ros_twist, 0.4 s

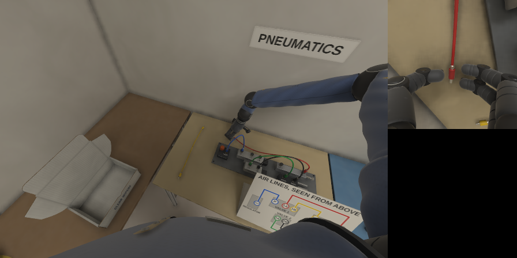R 763 -274 18, 8 8 -99, -67 75 1, 29, tips 0 -26 159, 15 25 160, -15 25 160. Base. Camera 133 -6 923, 60 1 -80, 2 -100 0

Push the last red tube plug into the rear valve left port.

twist: {linear: {x: 0.001, y: 0.000, z: -0.044}, angular: {x: -0.02, y: 0.01, z: 0.00}}
gripper: {position: 0.024}
thumb: {thumb_x: 0.000, thumb_y: 0.006, thumb_z: -0.004}
index: {index_x: 0.000, index_y: -0.006, index_z: -0.001}
middle: {middle_x: 0.000, middle_y: -0.006, middle_z: -0.003}
cmd_vel: {linear: {x: 0.000, y: 0.000}, angular: {z: 0.000}}
